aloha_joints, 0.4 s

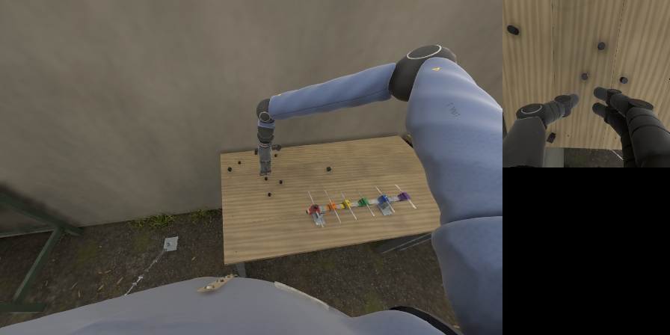R joints 96 13 -118 96 -64 3 -25, 730 37 115, -1 0 -100, -96 -30 1, 23, tips 0 -23 176, 15 22 178, -15 22 178. Torso joints 862. Base. Camera 135 8 833, 63 10 -77, 16 -99 0
[1.670, 0.228, -2.051, 1.676, -1.112, 0.051, -0.435, 0.15, 0.000, -0.023, 0.176, 0.015, 0.022, 0.178, -0.015, 0.022, 0.178, 0.862, 0.000, 0.000, 0.000]

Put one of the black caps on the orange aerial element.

[1.617, 0.037, -2.047, 1.364, -1.113, 0.131, -0.524, 0.15, 0.000, -0.023, 0.176, 0.015, 0.022, 0.178, -0.015, 0.023, 0.178, 0.861, 0.000, 0.000, 0.000]
